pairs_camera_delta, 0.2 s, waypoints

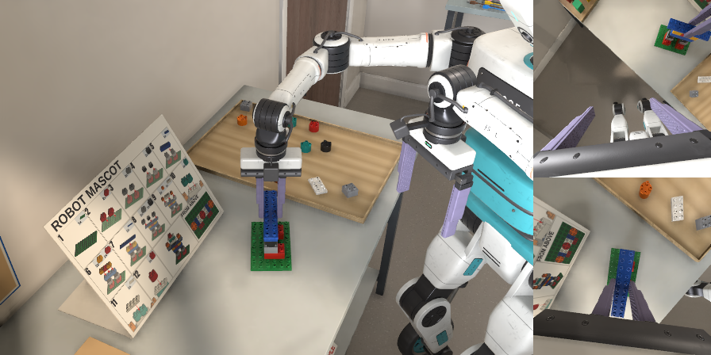R 9 77 1318, 0 78 62, 100 0 1, 31. L 299 56 1085, 0 78 63, -42 -57 71, 128. Base. Camera 1001, 0 -78 -63

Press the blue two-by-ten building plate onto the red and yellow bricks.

R: position x=+1 y=+0 z=+1 rotation rx=+0.5 ry=+0.3 rz=-0.4 grip=+13 | L: position x=+0 y=+0 z=+0 | base forward=+0 left=+0 turn_left=+0.0
